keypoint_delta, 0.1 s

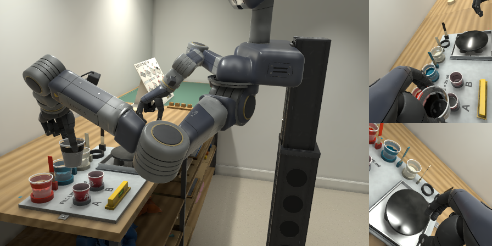R -110 366 1211, 0 100 0, -99 0 12, 33, tips 15 23 125, 24 71 126, 7 70 125, -10 40 66, -21 39 59. L -284 325 851, 20 97 10, 46 -1 -89, 50, tips 16 -13 124, 23 -79 125, 6 -78 125, -11 -43 56, -22 -42 51. Base. Camera 538, 1 29 96, 100 -4 0

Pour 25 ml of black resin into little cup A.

R499500501505500498496500500t500500500i500500500m500500500r500500500l500500500 L514474544495500517505499489t499489499i500505500m500505499r500500500l501501501 B500500500
